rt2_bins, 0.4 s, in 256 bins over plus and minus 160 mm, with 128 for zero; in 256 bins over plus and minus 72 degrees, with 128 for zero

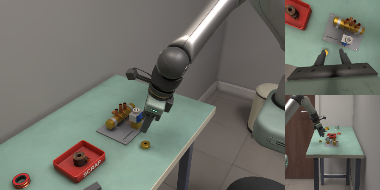R 389 498 73, 35 0 -94, 39 -91 14, 45. Camera 37 1046 560, 47 -71 -52, -83 -55 0

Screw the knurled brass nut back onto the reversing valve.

0 118 143 113 127 158 151 150
